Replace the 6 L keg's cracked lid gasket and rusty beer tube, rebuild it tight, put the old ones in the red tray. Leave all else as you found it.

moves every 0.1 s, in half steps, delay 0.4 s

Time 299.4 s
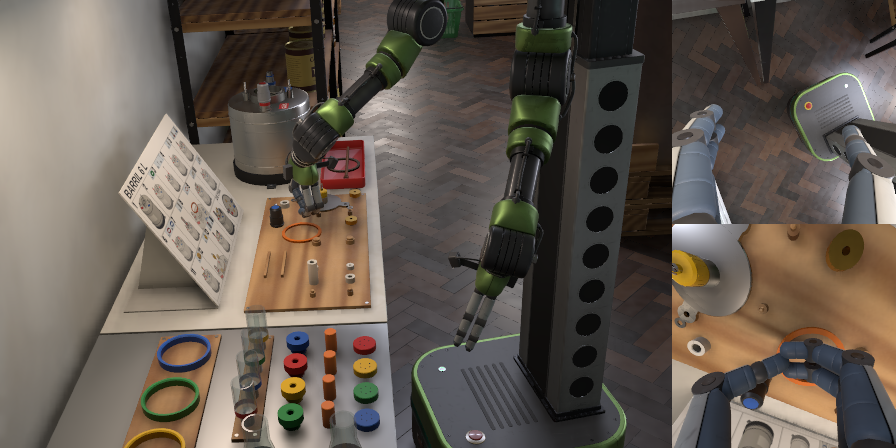C528 R473710655497600506550507414000t500497627i512504629m488505629e542608680 L556717555474594522535488593126t500575645i512426647m488426647e589614590

R500516503t500502499i500498499
R500532503t500499501i500500501m500500501
R500540503
R502536501
R502524501m500499499
R503514503t500501500
R503506503
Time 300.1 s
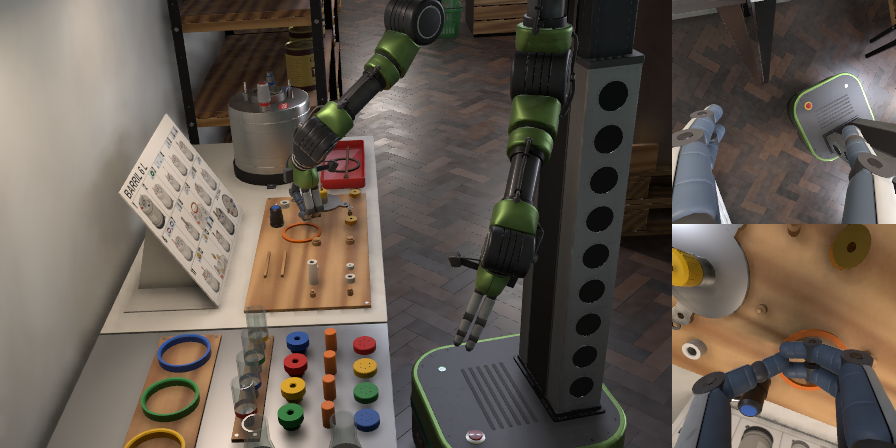C528 R473714655497600506550507414000t500495628i512505630m488505631e538607678 L556717555474594522535488593126t500575645i512426647m488426647e589614590

hold
Rt500503499i500498499m500497499
Rt500505497i500496497m500496497
hold
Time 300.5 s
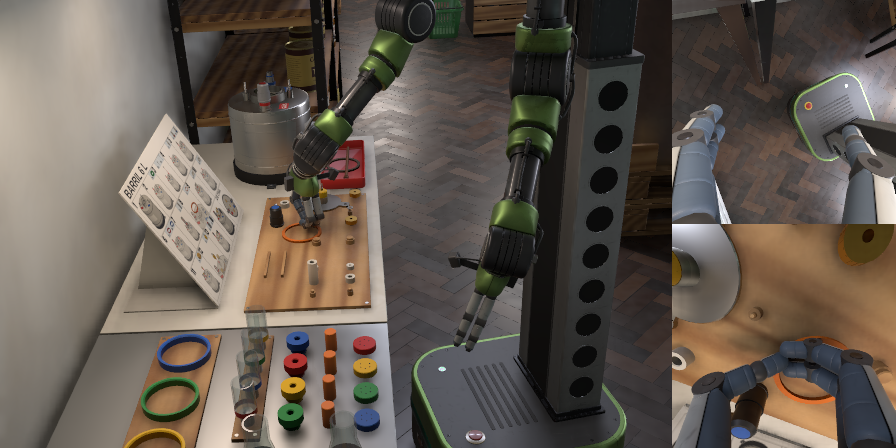C528 R473717655497600506550507414000t500495628i512505630m488505630e535605675 L556717555474594522535488593126t500575645i512426647m488426647e589614590

Ri500496498
Rt500502499i500498499m500498499
Rt500495501i500504500m500504500
Rt500487502i500511501m500511501
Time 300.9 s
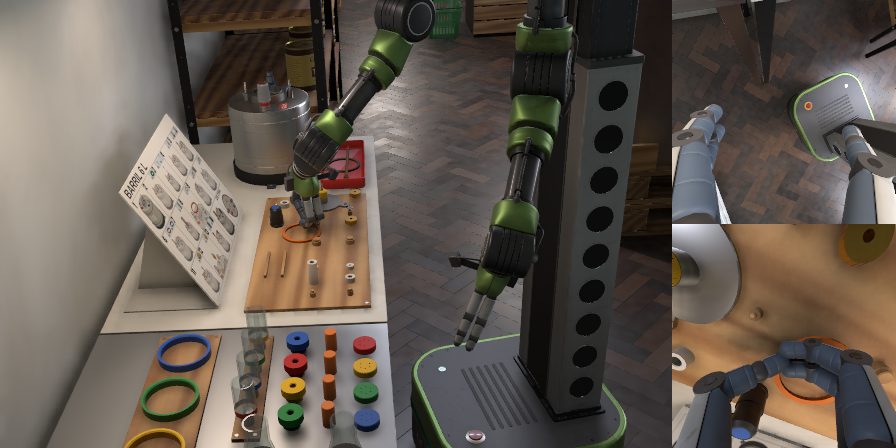C528 R473717655497600506550507414000t500497627i512504629m488504630e535604675 L556717555474594522535488593126t500575645i512426647m488426647e589614590

Rt500485502i500513501m500513501
Rt500486502i500512502
Rt500490502i500510502
Rt500497501i500508502
Ri500508502
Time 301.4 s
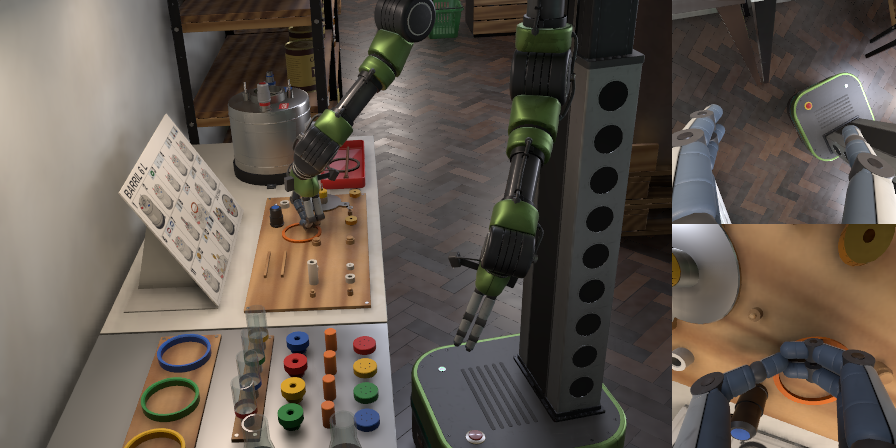C528 R473717655497600506550507414002t500491628i512509629m488510630e535604675 L556717555474594522535488593126t500575645i512426647m488426647e589614590

Rt500502500i500507503
hold
hold
R502482501t500501500i500503502m500499500
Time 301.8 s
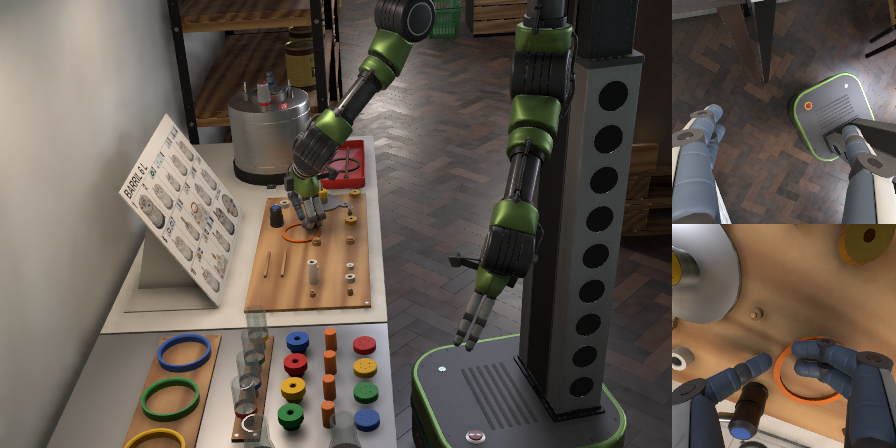C528 R473717655497600506550507414021t500479630i512517629m488517631e535604675 L556717555474594522535488593126t500575645i512426647m488426647e589614590

R502466501t500503498i500500501m500497499
R503458503t500506497i500496499m500495498
R504462501t500507497i500494498m500495498
R503476503t500499501i500498500m500501500
Ri500500501m500503501
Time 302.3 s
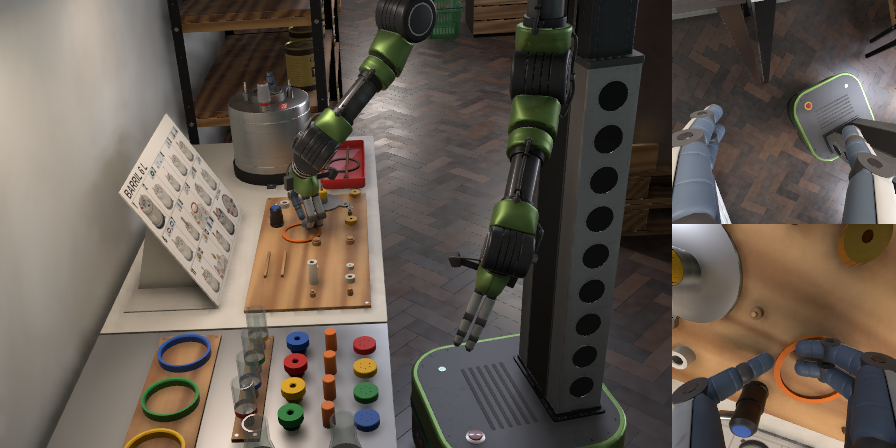C528 R473716655497600506550507414020t500481630i512520631m488517631e535605675 L556717555474594522535488593126t500575645i512426647m488426647e589614590

R502496501
Rm500502501
R502498501
hold
